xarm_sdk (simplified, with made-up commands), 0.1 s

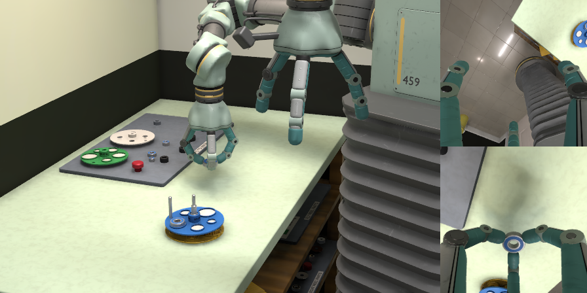R 263 -426 845, 0 -1 -100, -35 94 -1, 29, tips 0 -22 132, 20 11 132, -19 11 132. L 518 44 1121, 0 0 -100, 0 -100 0, 142, tips 0 82 147, 71 -41 147, -71 -41 147. Base. Camera 1269 656 1430, -65 -68 -34, -72 69 -1
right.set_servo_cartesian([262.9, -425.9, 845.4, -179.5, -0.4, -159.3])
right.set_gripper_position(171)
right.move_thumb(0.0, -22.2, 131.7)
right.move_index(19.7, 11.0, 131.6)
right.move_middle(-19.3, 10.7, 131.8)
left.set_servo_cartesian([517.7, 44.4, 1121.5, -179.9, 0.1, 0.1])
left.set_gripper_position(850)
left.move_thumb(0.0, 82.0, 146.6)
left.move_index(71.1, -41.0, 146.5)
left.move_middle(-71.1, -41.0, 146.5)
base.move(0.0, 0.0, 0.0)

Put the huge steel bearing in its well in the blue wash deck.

right.set_servo_cartesian([315.5, -372.0, 847.2, -179.8, -0.1, -159.5])
right.set_gripper_position(80)
right.move_thumb(0.0, -20.3, 130.8)
right.move_index(16.1, 9.0, 129.5)
right.move_middle(-14.8, 8.8, 129.6)
left.set_servo_cartesian([517.5, 44.3, 1121.5, -179.9, 0.1, 0.1])
base.move(-0.1, -0.1, 0.0)
